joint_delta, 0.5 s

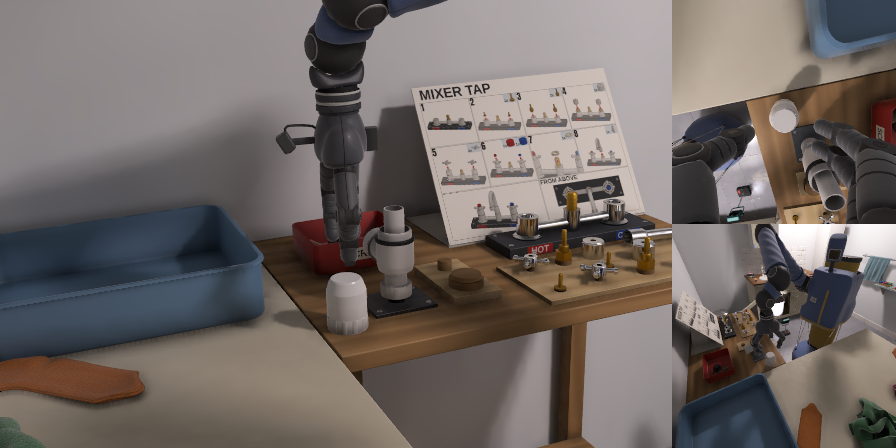R joints 132 3 -126 85 -61 45 -156, 805 91 135, 0 0 -100, 83 -56 0, 76, tips 0 -50 176, 15 48 178, -15 49 178. Torso joints 444. Base. Camera -66 778 513, 75 -58 -31, -62 -78 -5

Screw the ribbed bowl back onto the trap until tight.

R486503501511513479504501t500500500i500501500m500500500 B500500500
